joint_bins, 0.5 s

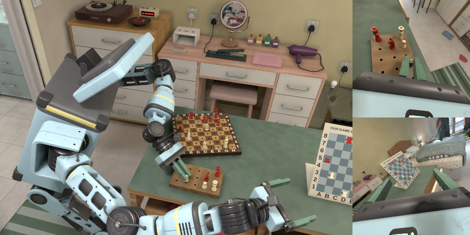R joints 100 46 -37 54 -81 38 -32, 787 -454 1169, 93 35 -8, 34 -93 -15, 110. L joints 133 -5 -107 101 -140 54 92, 485 -208 987, 62 -55 -56, -66 -75 0, 12. Torso joints 397. Base. Camera 431 -981 1848, 1 80 -60, 100 0 2

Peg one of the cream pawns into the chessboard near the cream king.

128 128 128 128 128 128 128 255 147 163 134 136 156 118 104 1 128 128 128 128
